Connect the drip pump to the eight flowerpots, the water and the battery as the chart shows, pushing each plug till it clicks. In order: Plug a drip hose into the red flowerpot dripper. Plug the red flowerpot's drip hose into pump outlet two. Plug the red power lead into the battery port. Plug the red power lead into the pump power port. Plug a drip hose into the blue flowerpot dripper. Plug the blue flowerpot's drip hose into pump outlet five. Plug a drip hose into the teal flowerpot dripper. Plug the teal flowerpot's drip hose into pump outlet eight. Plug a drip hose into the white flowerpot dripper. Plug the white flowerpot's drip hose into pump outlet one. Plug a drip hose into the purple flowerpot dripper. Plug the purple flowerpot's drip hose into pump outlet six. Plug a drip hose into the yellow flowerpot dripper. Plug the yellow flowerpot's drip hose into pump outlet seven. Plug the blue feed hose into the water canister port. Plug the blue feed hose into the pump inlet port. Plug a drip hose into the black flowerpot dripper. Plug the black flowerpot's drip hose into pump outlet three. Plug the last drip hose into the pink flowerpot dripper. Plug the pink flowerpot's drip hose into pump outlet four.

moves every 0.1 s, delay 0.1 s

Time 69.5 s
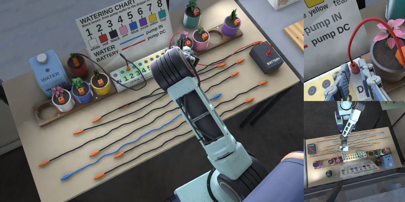C566 R520777435482571568597500525021e511657339

R506477478
R510470466
R506468456498502500503
R498469450494506499500e509453457
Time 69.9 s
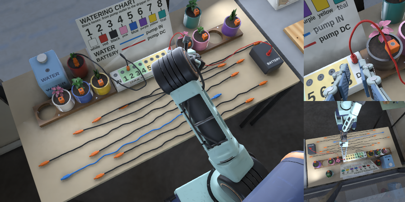C566 R523767423482571568597501525021e512647332

R486474449488511498500e514452453
R474481452483516497500e522458459
R466486455479519498500e530468474
R463488457477520499500e530479491
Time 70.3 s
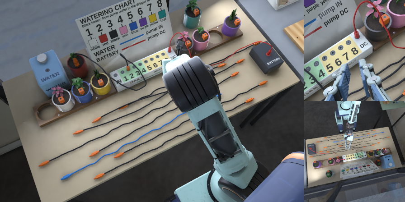C566 R515756402495583556600501507021e517628314

R461489459477520501500e523489502
R459491460477520503500
R457493461477520505500
R456495461477521507500
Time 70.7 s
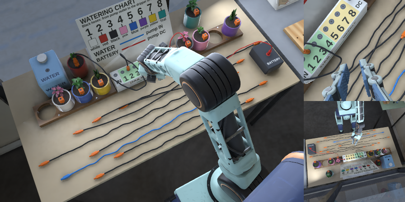C566 R498751385505596526597501476024e526623312

R455498463478521509500
R454501466479521510500
R452504469479521512500
R452507471480520514500
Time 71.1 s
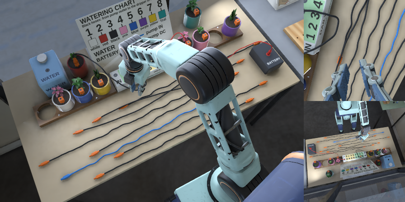C566 R479751370496600495585501447024e525626317

R452510475482520515500e498516520
R450513478483521516500e498517521
R449517481484521517500
R450520482486521519500
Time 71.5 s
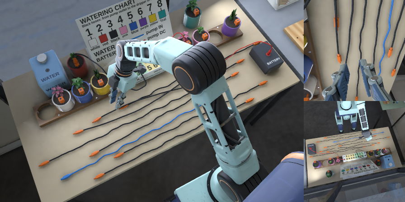C566 R458756359470592475565500424024e523633326

R451524482488521519500
R452528482490519519500
R454533483493515515500
R458538485496510510500
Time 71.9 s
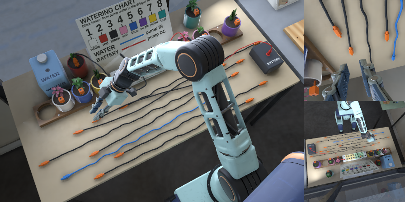C566 R437767351441576473542500409024e527644339

R465536487498506506500e492544523
R477529492
R487519495
R495508500
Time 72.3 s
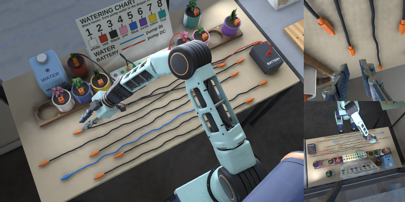C566 R424781346434571475535500407024e523661349

hold
hold
hold
R493508497
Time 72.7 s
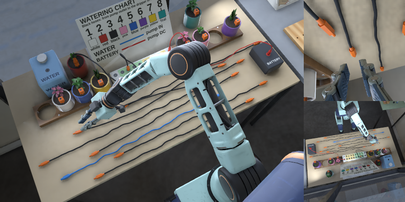C566 R424782347433571476535501406024e523664350

R487516494
R486521494
R489521495
R494518497500501500500
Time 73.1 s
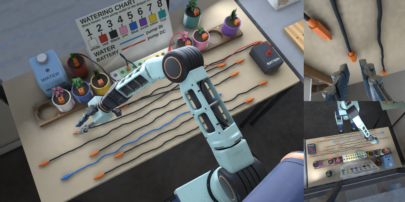C566 R419789345434571475535500406024e520670351

R497515499
R499510500
R500506501
hold
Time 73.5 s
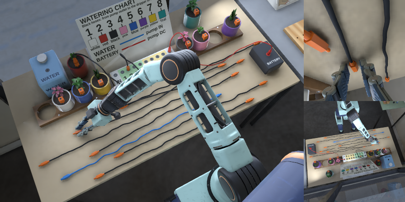C566 R418794344433570476534500406024e518676352

hold
hold
R500502500500500499490
R500502501500500499490
R500502501500500500490
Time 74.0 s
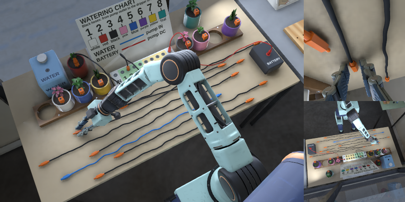C566 R418794344433571476534500406022e518677352

R501502499500500500482
hold
hold
hold
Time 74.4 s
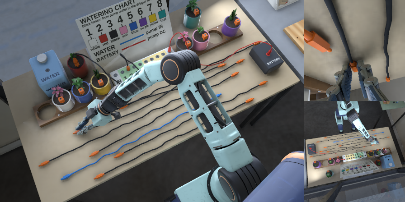C566 R418794344433570476534501406014e519677352

hold
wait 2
R501489499
R500477499501498498500
R498468500504490493500
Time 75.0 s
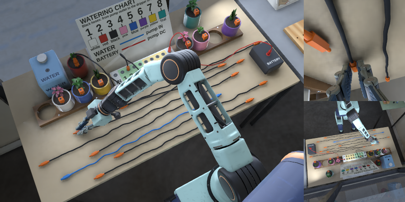C566 R418793344433570476534501406014e519675352

R496465500507481486500
R494463501511475480500
R495463500516470477500
R496465500521466477500
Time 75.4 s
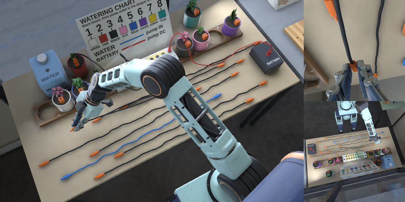C566 R417778344453583469556501417014e502659332

R498467500525465480500
R501467501527465483500
R504469501529466487500
R508470503531465490500
